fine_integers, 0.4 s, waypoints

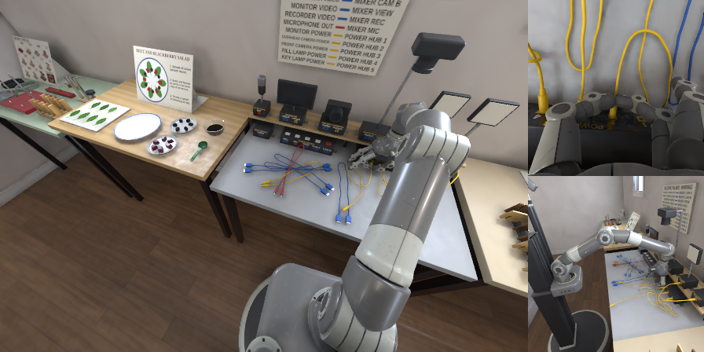R 711 -163 25, -14 9 -99, -3 99 10, 0, tips 0 -12 159, 30 99 174, 0 8 162, -30 98 175. Base. Head 16 52. Camera 12 177 701, 59 17 -79, 28 -96 0
71145,-16260,2457,582,-29966,-1451,0,0,-1193,15937,3034,9854,17448,0,820,16181,-3034,9770,17459,0,0,0,2807,9058

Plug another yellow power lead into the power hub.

71258,-16053,2520,673,-29978,-1463,1524,0,-1979,15786,3034,12493,15722,0,1790,15940,-3034,12320,15817,5,0,1,2823,9059
